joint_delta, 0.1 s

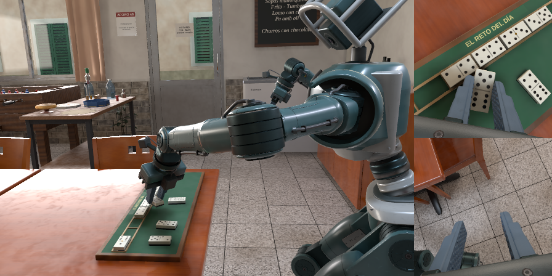R joints 37 71 -11 141 -101 98 43, 368 -276 946, 48 11 -87, 21 -98 0, 44. L joints 99 75 -112 109 -98 47 11, 498 330 814, 46 -22 -86, -43 -90 0, 24. Torso joints 278. Base. Camera -29 1059 1187, 43 -87 -23, -90 -44 -3

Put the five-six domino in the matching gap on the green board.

R501499499499500501500500 L486538521412679519170490 B500500500
